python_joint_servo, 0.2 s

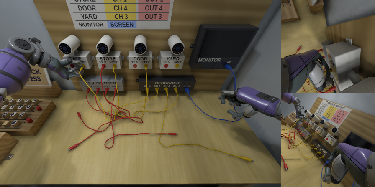R joints 3 62 27 125 80 -42 -13, 461 -309 183, 38 21 -90, 79 43 44, 12, tips 17 28 107, 17 67 108, 6 43 74, -10 40 66. L joints 91 38 -31 48 87 -83 107, 689 276 217, 42 -90 -14, -5 -18 98, 0, tips 17 -36 107, 19 -56 109, 7 -45 63, -10 -43 56. Torso joints 409. Base. Head 0 43. Camera 177 0 515, 74 0 -68, 0 -100 0
right.servo_j([0.050, 1.076, 0.477, 2.174, 1.402, -0.728, -0.231])
right.gripper.move(0.012)
right.move_thumb(0.017, 0.028, 0.107)
right.move_index(0.017, 0.067, 0.108)
right.move_middle(0.006, 0.043, 0.074)
right.move_ring(-0.010, 0.040, 0.066)
left.servo_j([1.594, 0.669, -0.549, 0.845, 1.516, -1.443, 1.872])
left.gripper.move(0.000)
left.move_thumb(0.017, -0.036, 0.107)
left.move_index(0.019, -0.056, 0.109)
left.move_middle(0.007, -0.045, 0.063)
left.move_ring(-0.010, -0.043, 0.056)
torso.move(0.409)
base.move(0.000, 0.000, 0.000)
head.move(-0.001, 0.742)

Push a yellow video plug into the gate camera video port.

right.servo_j([0.056, 1.080, 0.468, 2.170, 1.400, -0.725, -0.228])
right.move_thumb(0.017, 0.027, 0.107)
left.servo_j([1.625, 0.648, -0.555, 0.789, 1.507, -1.441, 1.846])
left.move_thumb(0.021, -0.053, 0.097)
left.move_index(0.023, -0.038, 0.095)
left.move_middle(0.007, -0.044, 0.063)
left.move_ring(-0.010, -0.042, 0.055)
